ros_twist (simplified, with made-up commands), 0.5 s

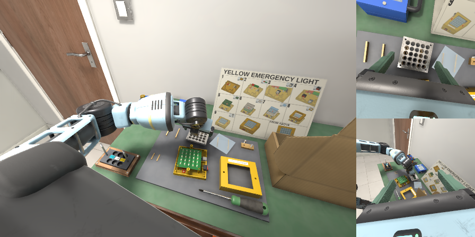R 375 -186 1349, 41 84 -35, 88 -25 41, 110. L 566 161 955, 46 5 -89, 10 -99 -1, 105. Base. Camera 130 39 1416, 67 35 -66, 46 -89 0

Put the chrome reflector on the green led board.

right_twist: {linear: {x: 0.000, y: 0.000, z: 0.000}, angular: {x: 0.00, y: 0.00, z: 0.00}}
right_gripper: {position: 0.110}
left_twist: {linear: {x: 0.036, y: 0.004, z: -0.055}, angular: {x: 0.00, y: 0.00, z: 0.00}}
left_gripper: {position: 0.105}
cmd_vel: {linear: {x: 0.000, y: 0.000}, angular: {z: 0.000}}
